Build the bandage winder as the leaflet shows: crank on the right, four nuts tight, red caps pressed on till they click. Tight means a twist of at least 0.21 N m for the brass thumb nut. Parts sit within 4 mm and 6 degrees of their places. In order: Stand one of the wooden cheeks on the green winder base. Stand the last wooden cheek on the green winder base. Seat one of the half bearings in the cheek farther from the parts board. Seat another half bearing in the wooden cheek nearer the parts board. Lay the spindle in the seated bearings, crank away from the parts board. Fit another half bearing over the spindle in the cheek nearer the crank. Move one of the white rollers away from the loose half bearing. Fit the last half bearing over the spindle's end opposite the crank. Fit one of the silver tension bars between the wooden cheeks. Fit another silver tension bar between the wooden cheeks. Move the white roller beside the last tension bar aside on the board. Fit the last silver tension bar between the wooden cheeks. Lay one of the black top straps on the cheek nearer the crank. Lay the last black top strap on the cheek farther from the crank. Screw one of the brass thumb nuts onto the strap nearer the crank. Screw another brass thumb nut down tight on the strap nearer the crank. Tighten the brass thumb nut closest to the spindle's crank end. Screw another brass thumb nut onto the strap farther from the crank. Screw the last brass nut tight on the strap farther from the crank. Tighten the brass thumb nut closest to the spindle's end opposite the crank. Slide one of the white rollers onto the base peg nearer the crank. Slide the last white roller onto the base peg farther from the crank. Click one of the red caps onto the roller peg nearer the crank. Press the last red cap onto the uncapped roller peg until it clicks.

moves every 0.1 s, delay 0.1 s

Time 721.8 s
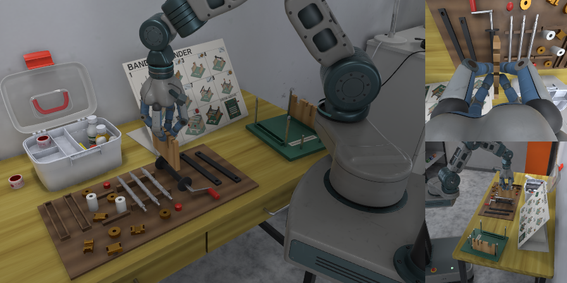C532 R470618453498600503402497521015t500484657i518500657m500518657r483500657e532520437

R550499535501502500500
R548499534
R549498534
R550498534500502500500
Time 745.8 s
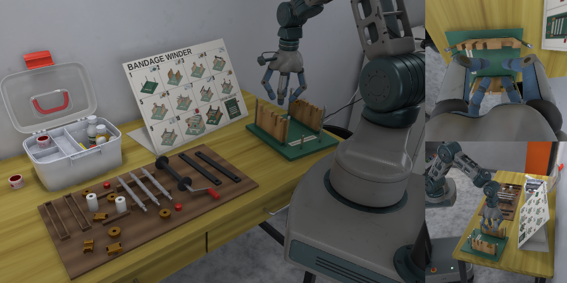C532 R555622515499600500532500595041t500470657i530500657m500530657r470500657e581519460

R458506457499502500500e484494483
R459506457499503500500e484496484
R459506457500503500500e482496485
R458506457500502500500
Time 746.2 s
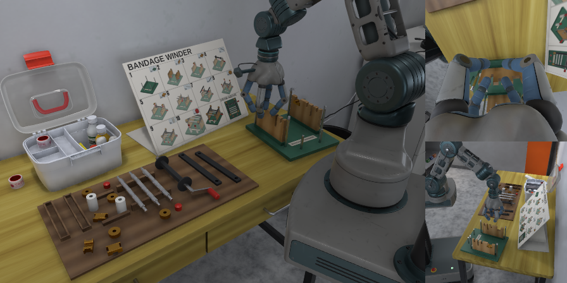C532 R537625496500600500535500594041t500470657i530500657m500530657r470500657e573516453

R459506457499502500500
R459506457499503500500
R458506457500503500500
R458505457500503501500
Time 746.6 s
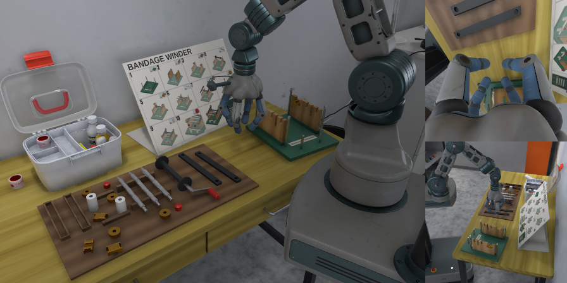C532 R518628478500600500539500592041t500470657i530500657m500530657r470500657e563514447

R459505457500503501500
R459506458500503500500
R458506457499503500500e470507488
R458506457499502500500e471509487
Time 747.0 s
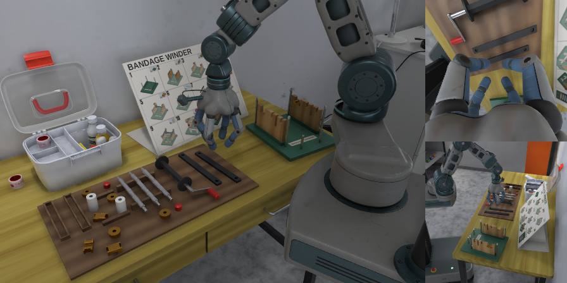C532 R500630459500600500544500590041t500470657i530500657m500530657r470500657e551515442

R459505457500502500500
R458506457500503501500
R458506457500503501500
R459506458500503500500
